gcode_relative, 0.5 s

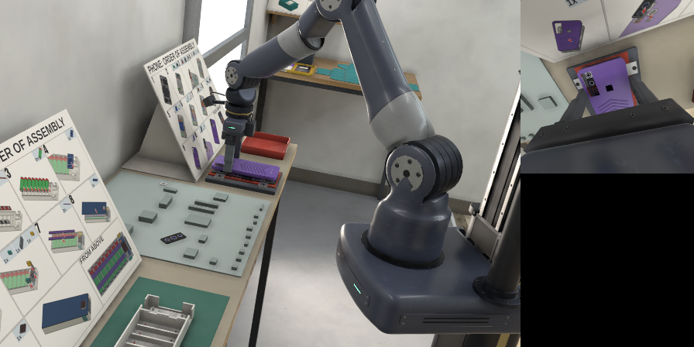R 347 -413 38, 0 0 -100, -35 -94 0, 78. Base. Camera 589 927 584, -21 -90 -39, -98 17 14

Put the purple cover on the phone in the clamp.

G91 G1 X0.3 Y-0.5 Z-7.8 A0.0 B0.0 C0.0 S72.7
